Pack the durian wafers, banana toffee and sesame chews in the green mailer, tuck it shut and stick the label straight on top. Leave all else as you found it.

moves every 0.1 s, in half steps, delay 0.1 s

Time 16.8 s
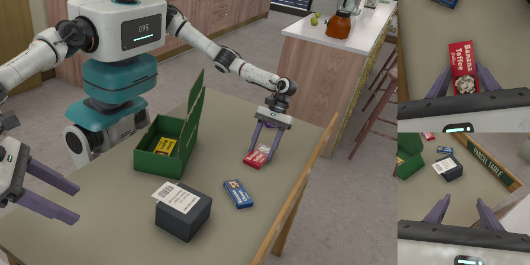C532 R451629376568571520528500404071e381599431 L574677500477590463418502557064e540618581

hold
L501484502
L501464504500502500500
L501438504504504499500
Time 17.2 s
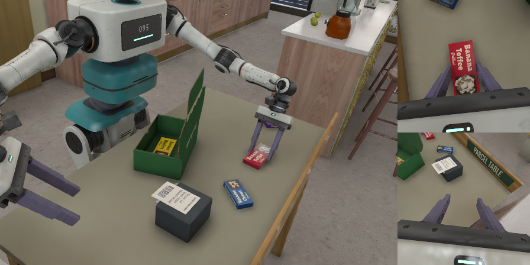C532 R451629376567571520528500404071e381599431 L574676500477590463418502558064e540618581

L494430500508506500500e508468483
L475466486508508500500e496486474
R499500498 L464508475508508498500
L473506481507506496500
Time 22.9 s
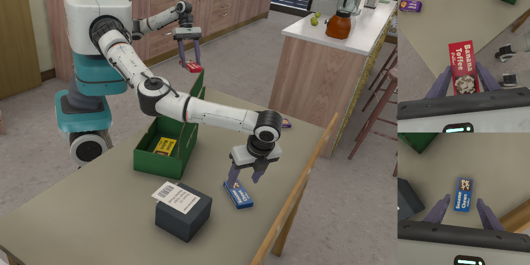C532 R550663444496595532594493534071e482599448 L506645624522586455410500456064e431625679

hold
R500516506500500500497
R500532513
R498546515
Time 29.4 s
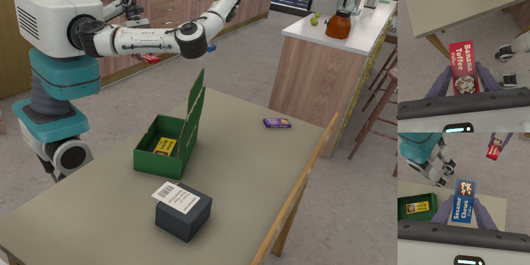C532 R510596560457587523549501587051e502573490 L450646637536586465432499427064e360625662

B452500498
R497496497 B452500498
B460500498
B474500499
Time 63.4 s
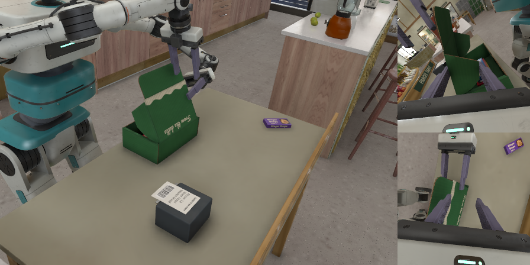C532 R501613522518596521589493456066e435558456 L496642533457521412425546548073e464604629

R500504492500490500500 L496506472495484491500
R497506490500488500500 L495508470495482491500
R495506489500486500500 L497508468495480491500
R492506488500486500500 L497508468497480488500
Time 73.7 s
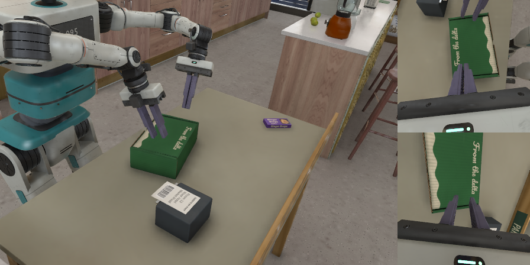C532 R484649474541591496584461462030e419560417 L503642516488586451403500524003e478593616

R499524406478512473500
R498524409477512471500 L500500500
R494524410477512471500
R494522414478512473500
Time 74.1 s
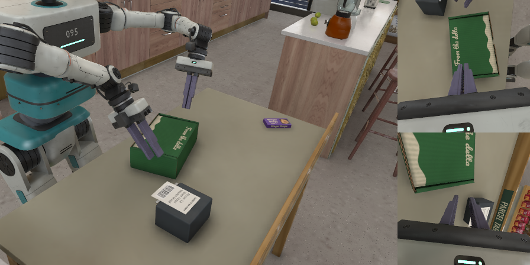C532 R483654453558579478570438463030e415563411 L503642516488587452403500524003e478593616

R497520426480512475500e504532493
R498516438481510478500e508530498 L500500500
R497510455485508486500
R497506470491506490500
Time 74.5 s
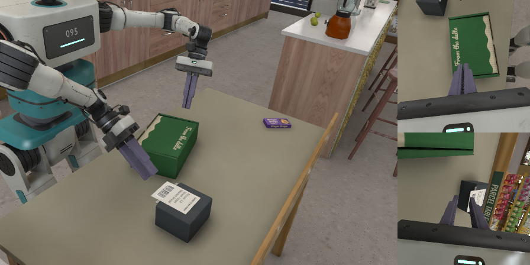C532 R482659437568562462554422469030e414570408 L503642516488587452403500524003e478593616

hold
hold
R500500500
hold
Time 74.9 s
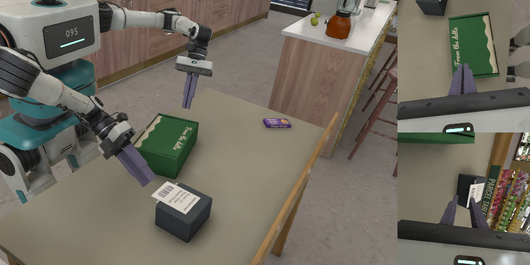C532 R482659433570558458549418470030e414572407 L503642516488587452403500524003e478593616

R501500498
R510502493
R523502487499500498500
R532504482
R536504479
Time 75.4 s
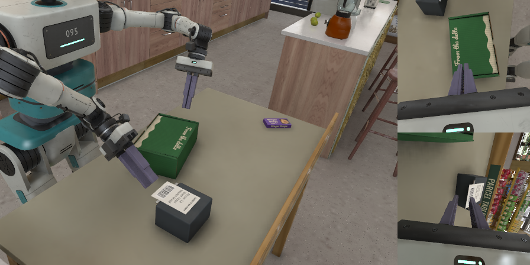C532 R484660431570557457549418471030e414573407 L503642516488587452403500524003e478593616

R532502480
R523498485500500500480
R516490491e498486501
R511482495e496480499
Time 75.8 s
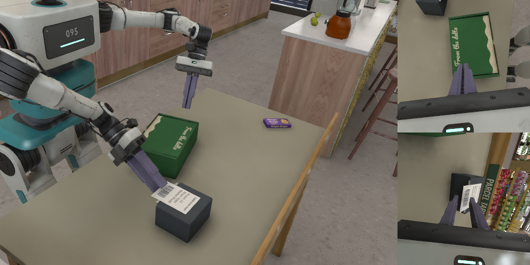C532 R491660427570557457549418471030e414573407 L503642516488587452403500524003e478593616

R504486499
hold
R500500500
R500500500500500500490
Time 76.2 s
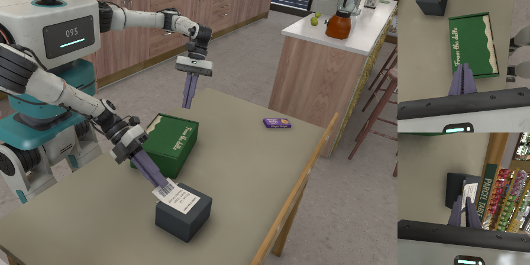C532 R492658427570557457549418471010e414571407 L503642516488587452403500524003e478593616

hold
hold
hold
R495490504
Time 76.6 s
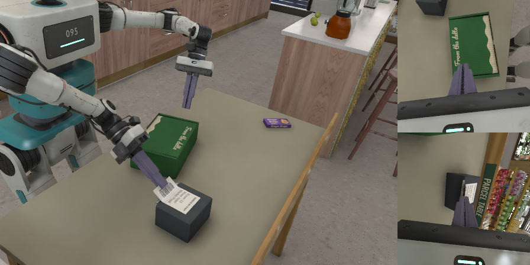C532 R492657426571556457548417471000e414571407 L503642516488587452403500524003e478593616

R488472510
R483450522500498500500
R484436536498498501500e495454512
R484436559498496501500e508452527
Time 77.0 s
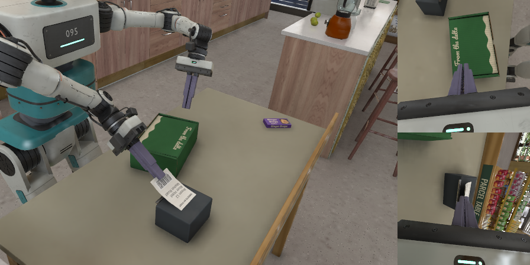C532 R489650430571557458549418471000e412567406 L503642516488587452403500524003e478593616

R485442577496494501500
R490456593497492503500
R496472601497492505500
R500488606500490506500
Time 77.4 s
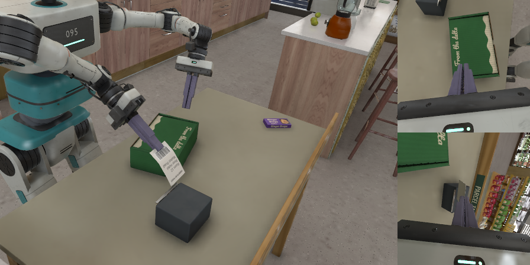C532 R487639448572557460552418475000e416558414 L503642516488587452403500524003e478593616

R503496608502488506500e544496564
R503500608504486507500e537496562
R503500610507486510500
R503496610510484514500
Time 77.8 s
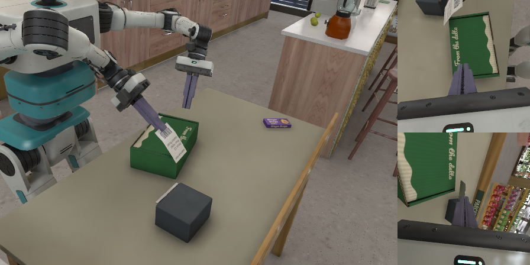C532 R487638468572561467557421479000e425557428 L503642516488587452403500524003e479593616

R503490603510484514500
R501478587507486510500
R499472569506490507500
R500486544
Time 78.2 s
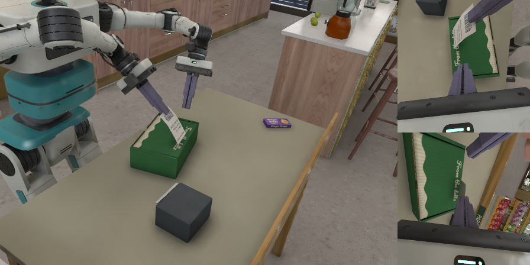C532 R487634492569570479567428481000e430557437 L503642516488587452403500524003e479593616

R500506521
R500510506
hold
hold
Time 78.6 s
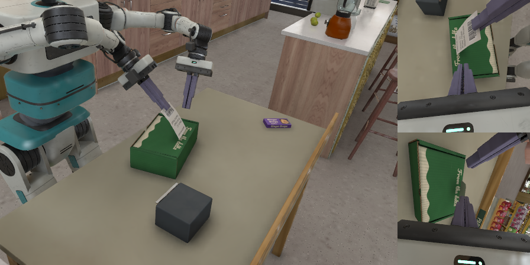C532 R487634496568570480568429481000e431557441 L503642516488587452403500524003e479593616

R500500500
R500502500 L499502498
R500514500 L498506486
R498528501 L497512470
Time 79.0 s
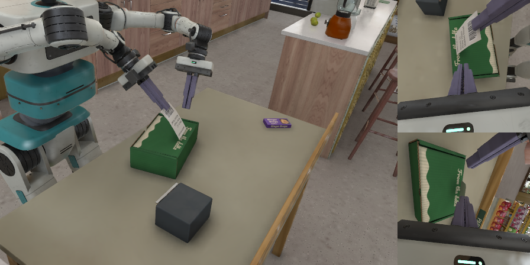C532 R487635496568570481568429481000e431557441 L503643515488587452403500524003e479593616

R492534502 L495518449499500498500
R485534505 L495524435
R478534504e508510512 L493528427499500496500
R479534506 L494528429
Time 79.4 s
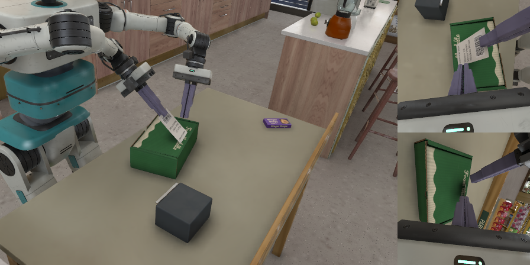C532 R485642497568570481568429481000e433561443 L502647503489587452403501524003e483596608

R479534506 L494526445
R481534506 L496526464498498499500
R485530505 L495526476
R488526503501500502513 L495524485499500498500
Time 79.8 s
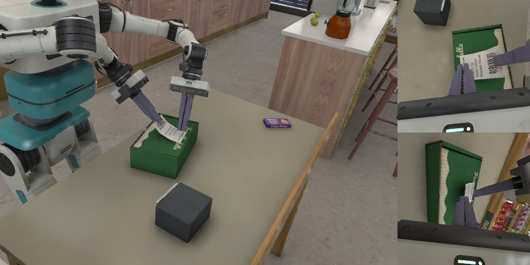C532 R481650498568570481568429481000e435564446 L500653493490586451403503523003e486599599

R492516502 L497524488
L498522492
L499512496
R498498501
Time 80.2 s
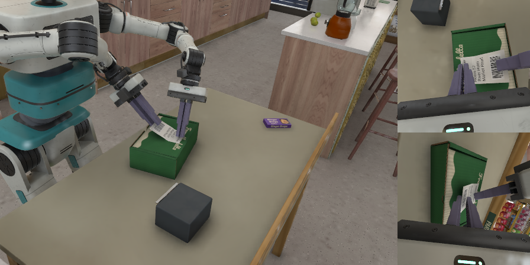C532 R479652499568571481568429481013e436566447 L500657490491586450403504524003e487601597

R490492503
R480484502500500500493
R476482495504496499500
R481484478508492498500
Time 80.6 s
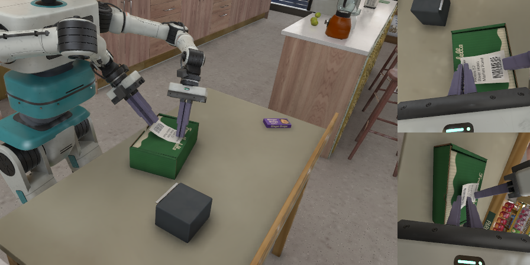C532 R476650499568571481568429481013e435565447 L500657490491586450403504524003e487601597

R500492450513486496500
R518502428517482495500
R531510422517482495500
R541516427515484495500e433508395
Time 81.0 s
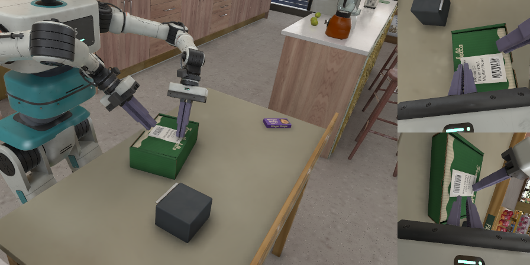C532 R476648490571570494568429481013e428563429 L500657490491586450403504524003e487601597

R545518447
R542520467502496499500
R528528483
R514532492
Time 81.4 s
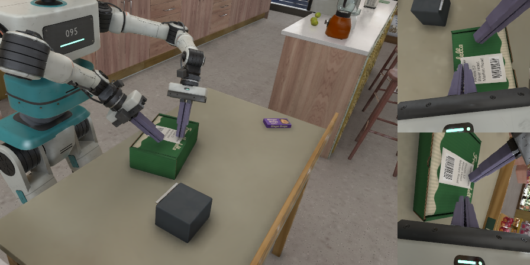C532 R486653477573568505568429481002e419566414 L500657490491586450403504524003e487601597

R504532499
R500528500 L499510502501500502540
R500522500 L491512505501500502540
L483512505502500501540
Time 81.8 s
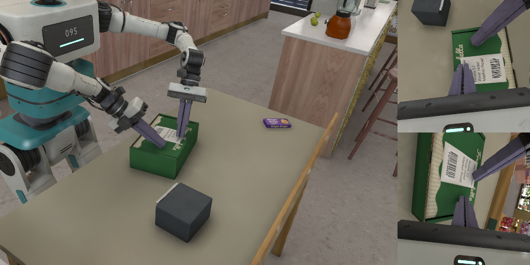C532 R487657477574567504567428482001e420571413 L500657490491586450403504523003e487601597

R500518500 L471512508502500501540
L460512512503502503540
L453514512503502503540
L456514515501502502540
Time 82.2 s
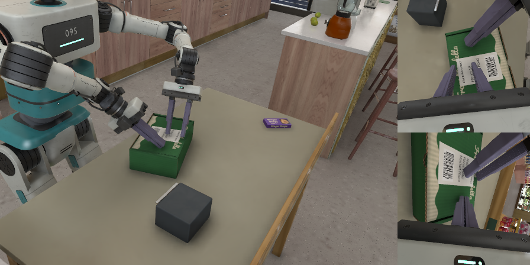C532 R486657477574567504567428482001e420571413 L494657492492586450403504523042e486601599

L471514527501500502540
L484514538503500503540
L494514537505502503520
L497514524
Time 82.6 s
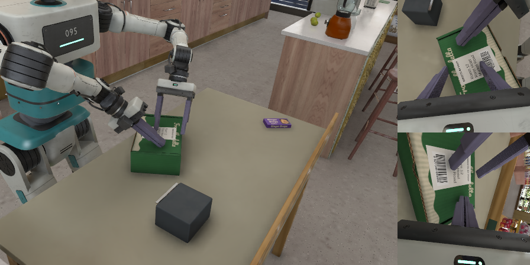C532 R487657478574567506567428482001e420571413 L490657497492586449403504522087e484601604

L494514493e508496485
L487514464504502501460
L481512443502502499460
L486512439501500498460
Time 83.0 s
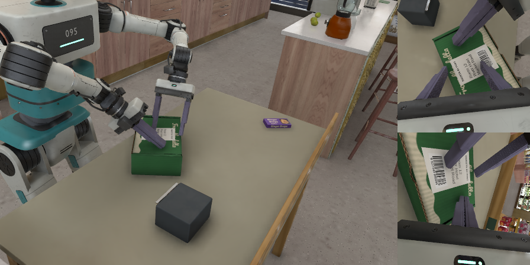C532 R487657476574567503566427482001e420571413 L488657494490586451403502524087e485600603

L493512461
L499512488
L506512513498500499460
L513512530498500499476
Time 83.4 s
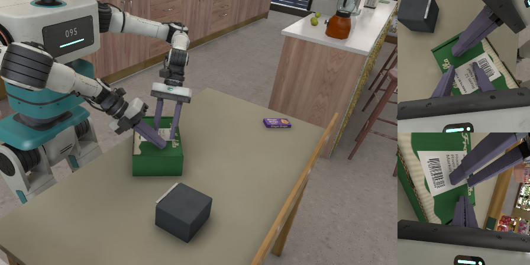C532 R487657476575566503566427482001e420571413 L486657488490587451403503524048e487601595

L519512549
L521512563
L521512558
L514512546
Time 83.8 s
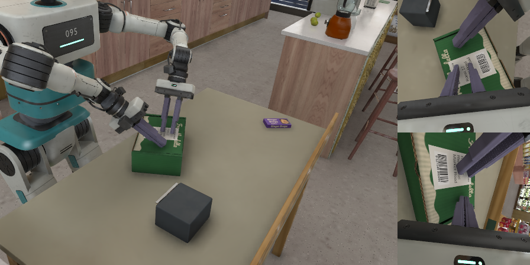C532 R487657478575566505566427482001e420572413 L489657497491585449403504524024e484601604

L508512529506500500500
hold
hold
hold
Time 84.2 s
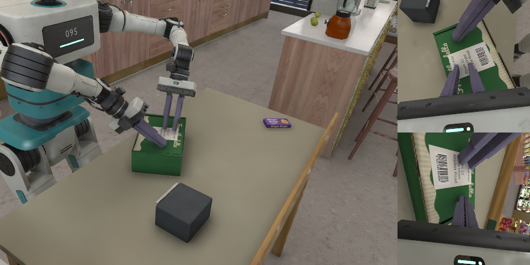C532 R487657478575566506566427482001e420572413 L490657500490585449403503524024e482600608

R496504493e499486502 L505498509
R495488491500504506540e494472502 L503480512504500499540
R493462490499502504540e484456496 L503452518502500499540
R489438484501500502540e469444486 L505436532502500499540
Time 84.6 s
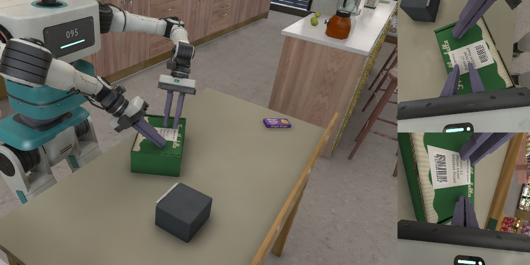C532 R487656477573568505567429481002e419569413 L490655501490586450403503524024e482599609

R477432465500500500540e445442470 L507442560500500500540
R466436449500500500540e428448461 L510454585500500500540
R466444448500500500540 L511460595500500500539
R472454454501500502530e428476461 L513460592
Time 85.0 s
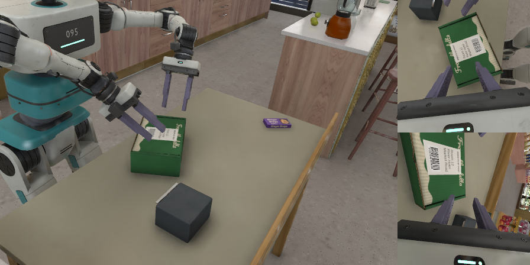C532 R481641468573568505568429481061e408557407 L492642516491586450403503523073e476593619

R480470466e445496468 L510466583
R487480477e462504478 L508472571
R494492487 L507480552
R499498496 L506486534
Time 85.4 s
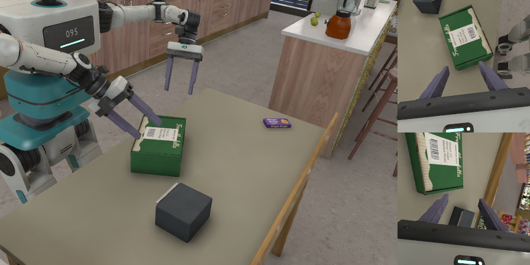C532 R477634462572569505568429481080e395555400 L494634533491586450403504523080e465588631

L503494516
hold
hold
hold
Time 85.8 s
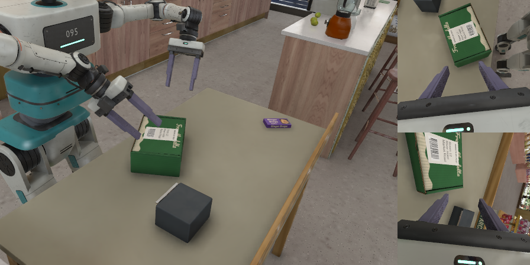C532 R477634461572569505568429481080e394555400 L495633536491586450403503523080e462587633

hold
hold
hold
hold
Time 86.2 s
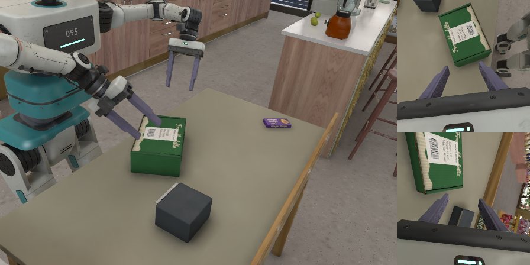C532 R477634461572569505568429481080e394555400 L495633536491586450403503523080e462587633

hold
hold
hold
hold
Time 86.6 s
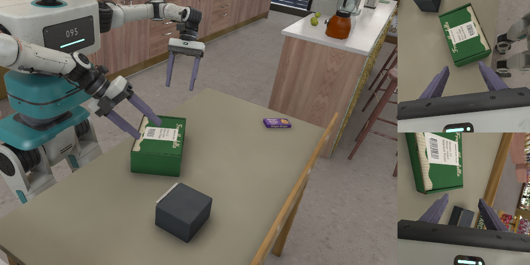C532 R477634461572569505568429481080e394555400 L495633536491586450403503523080e462587633

done
